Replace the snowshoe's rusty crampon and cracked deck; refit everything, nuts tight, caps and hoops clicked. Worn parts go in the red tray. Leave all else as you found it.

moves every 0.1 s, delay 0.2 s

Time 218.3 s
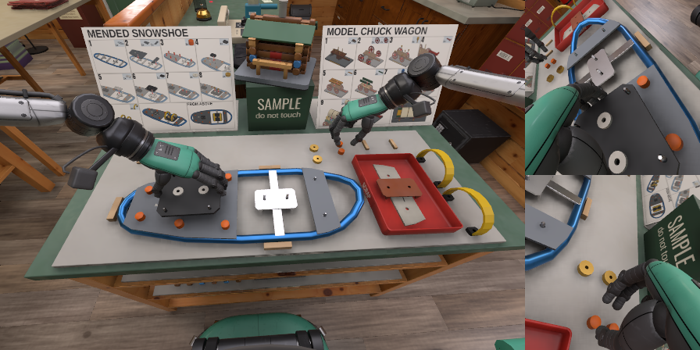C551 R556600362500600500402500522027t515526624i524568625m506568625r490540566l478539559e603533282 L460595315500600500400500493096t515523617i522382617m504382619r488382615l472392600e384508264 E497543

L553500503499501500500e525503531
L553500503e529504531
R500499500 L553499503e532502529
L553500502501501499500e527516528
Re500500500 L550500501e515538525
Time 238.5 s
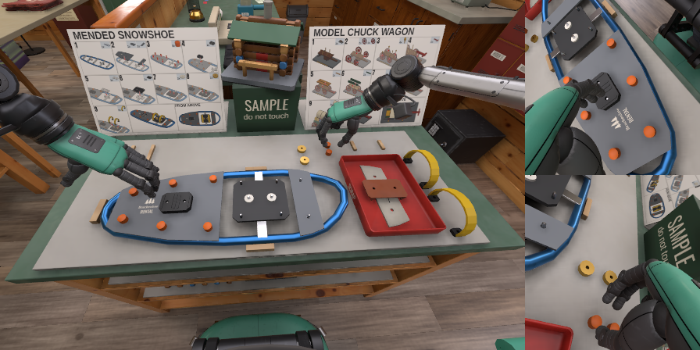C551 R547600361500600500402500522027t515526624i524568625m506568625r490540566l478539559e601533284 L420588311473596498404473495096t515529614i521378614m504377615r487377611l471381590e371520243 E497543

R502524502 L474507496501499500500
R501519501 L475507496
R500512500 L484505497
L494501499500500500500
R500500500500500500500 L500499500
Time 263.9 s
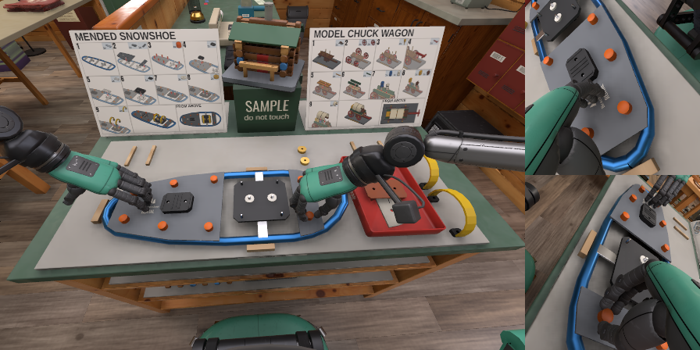C550 R523603306500600501400500504015t515531624i524560626m506562626r490542560l478540555e615532265 L411602311477597500403477494096t515529614i521378614m504378615r487377611l471381590e369527239 E497543

R499474503500502500500t500491500i500511500m500509500r500499503l501499502
R500474509499503500500t500494500r500498503l501499503
R502482528499504500500i499505499r500499503l501499503e493491511
R504492548500505500500t500499500l500500502e489491520
R505501559500505500500r500500502l500500502e483493527
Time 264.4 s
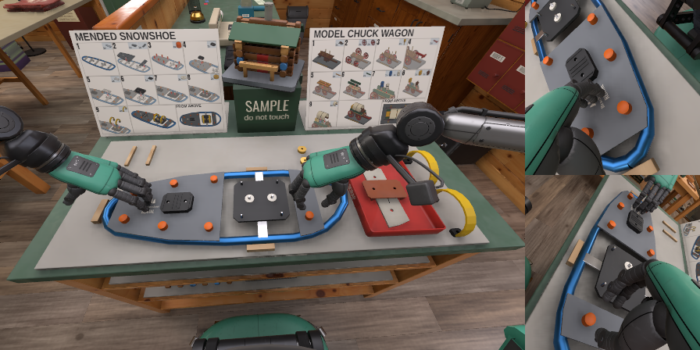C550 R523592311500600500400500508033t515523624i524571626m506571626r490540563l479539558e615529265 L411603311477597500403477494096t515529614i521378614m504378615r487377611l471381590e369527240 E497543

R505506561500504499500m500500499
R505508561500503499500r500500502
R506513560501503500500r500501501
R506514561501504500500e475508528
R505515560501504500500e471509529 Lm501507504
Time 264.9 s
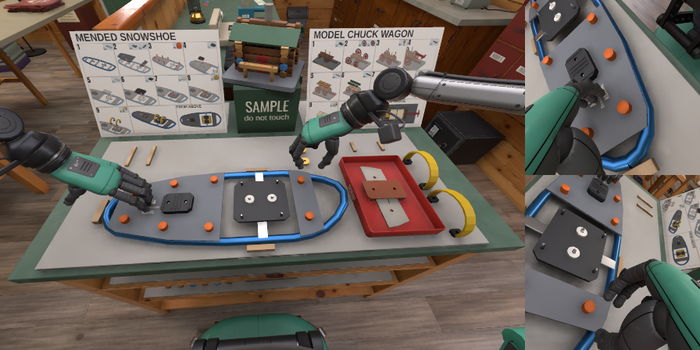C550 R526595341500600500401500515034t515522624i524572625m506571625r490540566l479539560e605530280 L411603311477597499403477494096t515529614i521378614m504378615r487377611l471381590e369526240 E497543

R504514553501503500500e471510526
R503512542501503500500
R502507524
L497506498
R500501501
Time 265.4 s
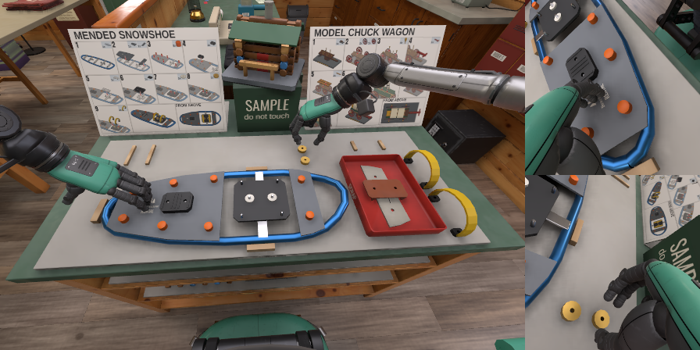C551 R529600364499600499402500521034t515522624i523572625m506571625r490540566l479539560e592533291 L411602311477597500403477494096t515529614i521378614m504377615r487377611l471381590e369527239 E497543

hold
R499502501
R496510502500500499500
R493519503 Lm500508505
R494523503
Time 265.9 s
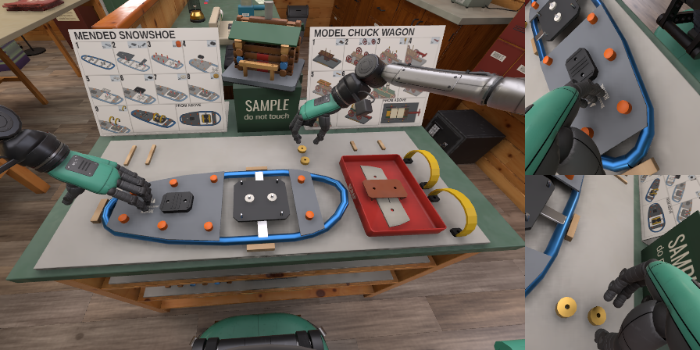C551 R528601365500600500402500521034t515522624i523572625m506571625r490540566l479539560e592534292 L411602311477597500403477494096t515529614i521378614m504377615r487377611l471381590e368527239 E497543

R497520502
R499512501
hold
hold
hold
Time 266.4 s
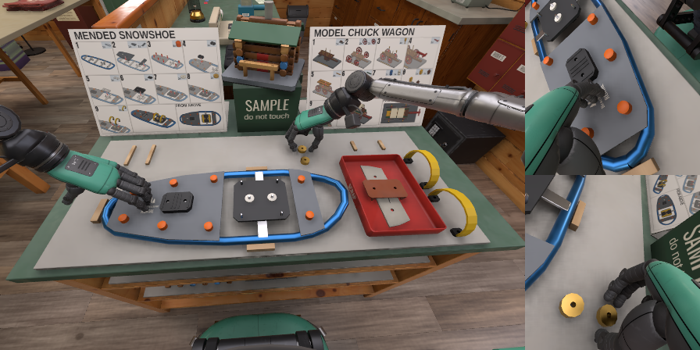C551 R527609365500600500402500521034t515522624i523572625m506571625r490540566l479539560e589538293 L411602311477597500403477494096t515529614i521378614m504378615r487377611l471381590e368527239 E497543

Rt500505500i500496500m500496500 Lm500508503
hold
Rt500505500i500496500m500496500
Rt500504500i500496500m500496500
Rt500504500i500496500m500496500
Rt500504500i500496500m500496500 Lm501507504
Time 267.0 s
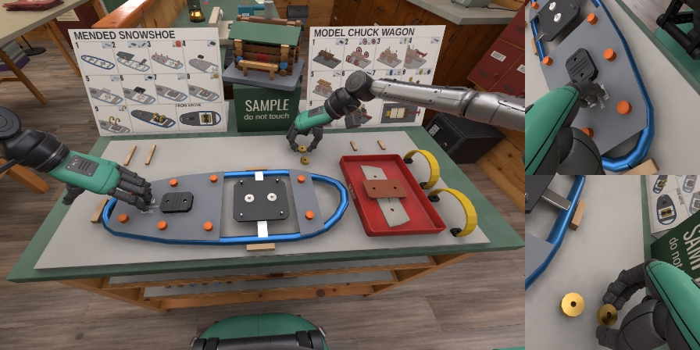C551 R527609365500600500402500521024t515528624i523567625m506567625r490540566l479539560e589538293 L411602311477597499403477494096t515529614i521378614m504378615r487377611l471381590e368527239 E497543

Rt500499500i500496500m500501500
Rt500504499i500499500m500499499
Rt501509497i500498499m500497498r500500498l500500498
Rm500496499r500500497
R499495500500497500500t501508498l501500497
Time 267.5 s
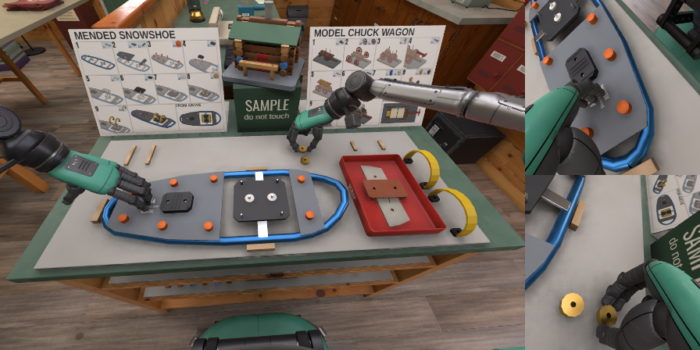C551 R527609365500600500402500521021t515529624i524564625m506565625r490540565l479539559e589538293 L411602311477597500403477494096t515529614i521378614m504377615r487377611l471381590e369527239 E497543

R499485500500493500500i499496499m500495499r500500497
R498479499500485500500r500500497l501501498e492493505
R497481497500473500500l500500498e482496510
R494485493500464499500t501508498r499500497l500500498e473500515
R492488490499461499500t501509498l500500498e468502515
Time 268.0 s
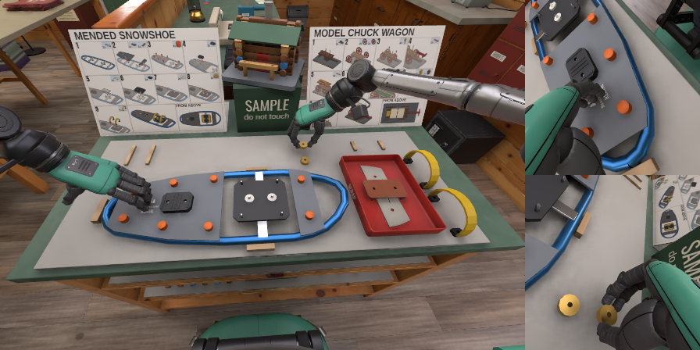C551 R527603365500600501400500499020t515530624i524564625m506565625r491540561l479540555e586537295 L411602311476597500403476494096t515529614i521378614m504377615r487377611l471381590e368527239 E497543

R491489487499461500500t501510498i499496499m500495498r500501497l500501498e468500513
R490490483499461500500t501511497i499495499m500494498l500501498
R489492480499461499500r500501498l500501498 Lm500508504
R487493478499460499500
R486494476499460499500r499501499l500501499e478495506
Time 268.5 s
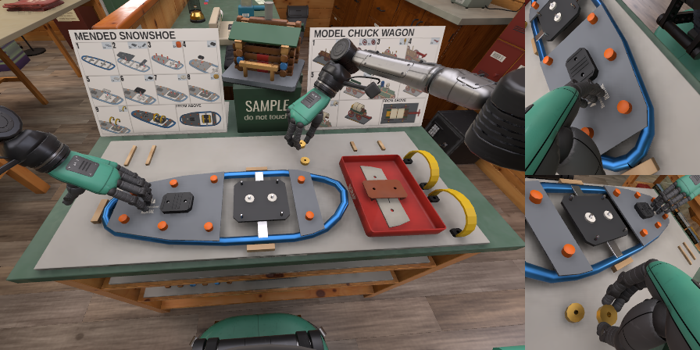C551 R523598357500600501423501436019t515531624i523564625m507565625r490541557l478541552e572537301 L411602311477597500403477494096t515529614i521378614m504377615r487377611l471381590e369527239 E497543

R486495474499461499500e483493504
R485496472499461499500e486493503
R484496471499461499500m499494498r500501499e487493502
R484497470499460499500e488493502
R484497470499461499500e489493502
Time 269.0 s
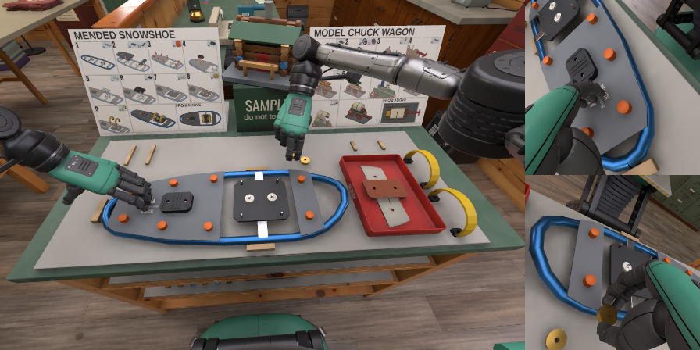C551 R516595343500600501483501402019t515531624i523564625m507565625r490542556l478542551e564534303 L411602311477597499403477494096t515529614i521378614m504378615r487377611l471381590e368527239 E497543

R484497470499461499500e491494501
R483497471499461499500e489493501
R483497471499461499500e488486500
R484497472499462499500e485480500
R486496474499462500500t500510498e488481499
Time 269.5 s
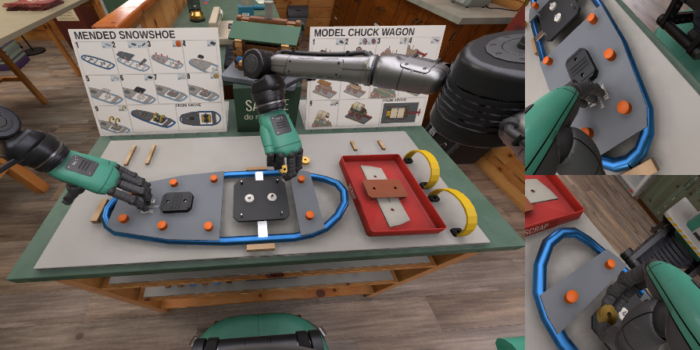C551 R508593328500600501551501414019t515531624i523564625m506565625r490543556l478542551e558529304 L411602311477597499403477494096t515529614i521378614m504378615r487377611l471381590e368527239 E497543

R487496475499462500500e490487499
R490497481499471499500 Lm501508505
R494499491500485499500
R498500498
R499500501499500500500
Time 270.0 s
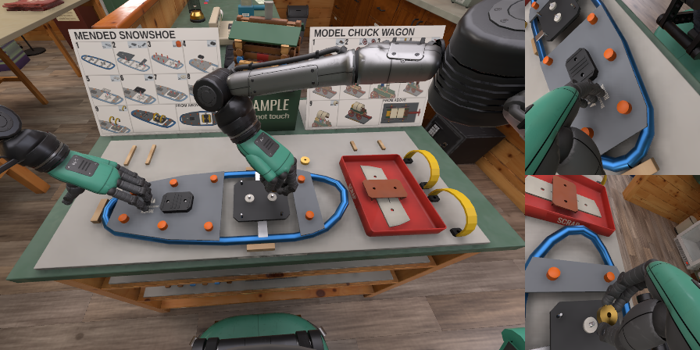C551 R502592317501600501588500453019t515530625i523564625m506565625r490543556l478542551e554523304 L411602311477597500403477494096t515529614i521378614m504377615r487377611l471381590e369527239 E497543

R500500501499501500500
R499505501 Lm500508504
R499512502500501500500
R498517502
R498518502499501500500 Lm501508503
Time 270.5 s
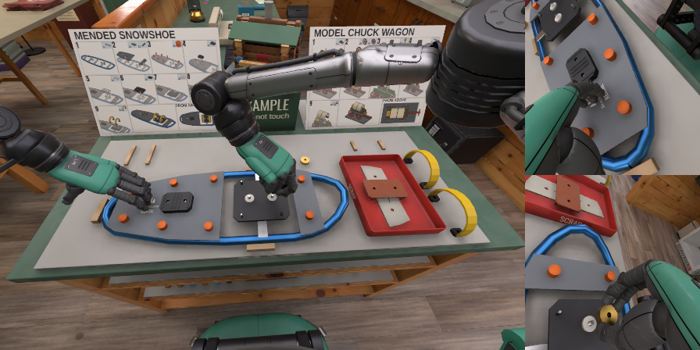C551 R502594318500600500588500452019t515530625i523564625m506565625r490543556l478542551e553524304 L411602311477597500403477494096t515529614i521378614m504377615r487377611l471381590e369527239 E497543

R498515501
R499511502
R500507501
hold
hold
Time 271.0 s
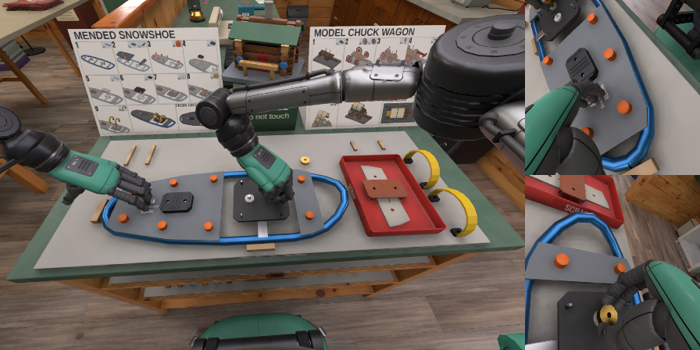C551 R502600318500600499588499452019t515530625i523564625m506565625r490543556l478542551e552528304 L411602311477597500403477494096t515529614i521378614m504378615r487377611l471381590e369527239 E497543

R499501500500522501500t500513496m500494498e505502500 Lm500508504
R499501500501544500500t501516495i499494498m500492497
R499502500500556500500i499493498e520509499
R499502500500557500500
R499501500500557500500e533505496
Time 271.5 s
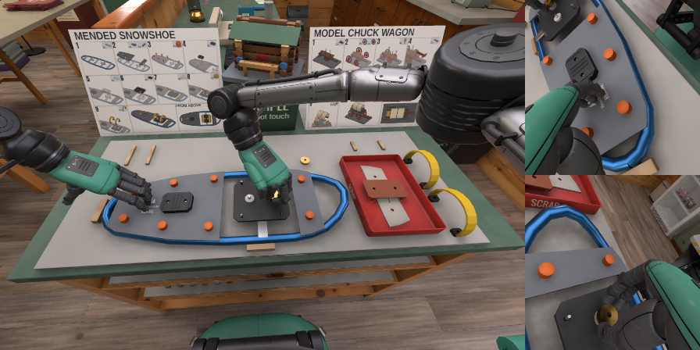C551 R502601318500600500555500416018t515531624i523564625m506565625r490543556l478542551e556531304 L411602311477597499403477494096t515529614i521378614m504378615r487377611l471381590e368527239 E497543

R499502500500557500500
R499502501500557501500e543501490
R499502501500557501500
R499502501500557500500e547497482
R499502501500557500500
